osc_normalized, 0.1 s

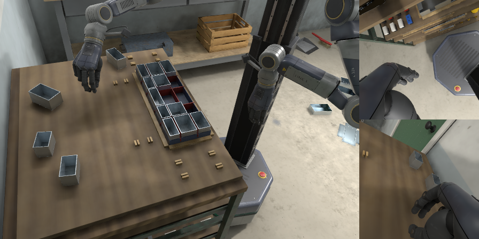R 525 -391 975, 16 8 -98, 90 39 17, 18, tips 15 30 124, 24 63 126, 6 63 125, -10 40 66, -22 39 59. L 140 88 880, -60 23 -76, -75 15 64, 96, tips 15 12 123, 21 -106 124, 4 -106 125, -13 -107 122, -28 -104 102. Base. Camera 1005 242 1576, -61 -37 -70, -56 82 6

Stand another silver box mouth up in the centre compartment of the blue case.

[0.066, -0.128, -0.005, -0.004, -0.004, -0.068, 0.63, 0.000, 0.000, 0.000, 0.000, 0.000, 0.000, 0.000, 0.000, 0.000, 0.000, 0.000, 0.000, 0.000, 0.000, 0.000, 0.000, 0.000, 0.000, 0.000, 0.000, 0.000, -1.00, 0.000, 0.000, 0.000, 0.000, 0.000, 0.000, 0.000, 0.000, 0.000, 0.000, 0.000, 0.000, 0.000, 0.000, 0.000, 0.000, 0.000, 0.000]
